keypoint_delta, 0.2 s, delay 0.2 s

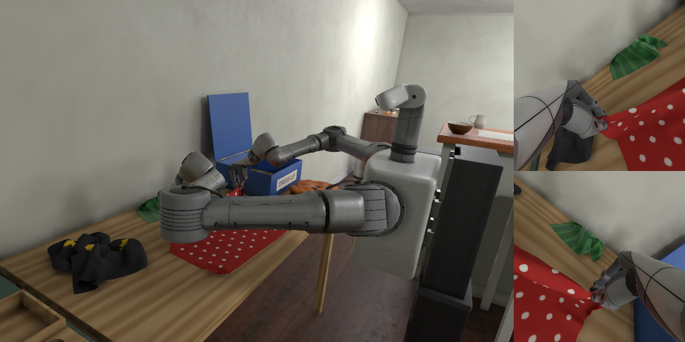R -45 515 1359, -1 100 0, -87 -1 50, 0, tips 17 41 135, 26 52 135, 6 52 136, -11 51 131. L -241 517 1048, 0 100 0, 85 0 -53, 0, tips 17 -43 135, 26 -55 136, 7 -52 135, -11 -51 131. Base. Camera 1426, 2 31 95, 100 -7 0

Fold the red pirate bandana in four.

R537496479504501498495501502t506543476i492476487m500486492 L534496479500499500501499501t506457475i492527485m498512493r500499500 B500500500
